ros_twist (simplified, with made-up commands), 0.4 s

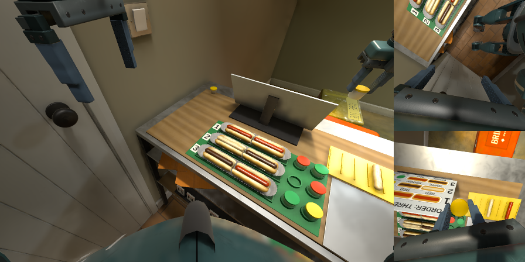R 528 -490 255, 17 -5 -98, -28 -96 0, 39. L 350 139 374, 0 -1 -100, -98 22 0, 110. Base. Head 0 44. Camera 111 0 479, 72 0 -70, 0 -100 0

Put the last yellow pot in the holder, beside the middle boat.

right_twist: {linear: {x: -0.188, y: 0.184, z: 0.019}, angular: {x: 0.00, y: -0.01, z: 1.28}}
right_gripper: {position: 0.038}
left_twist: {linear: {x: 0.000, y: 0.000, z: 0.000}, angular: {x: 0.00, y: 0.00, z: 0.00}}
left_gripper: {position: 0.110}
cmd_vel: {linear: {x: 0.000, y: 0.000}, angular: {z: 0.000}}
head: {pan: 0.00, tilt: 0.00}
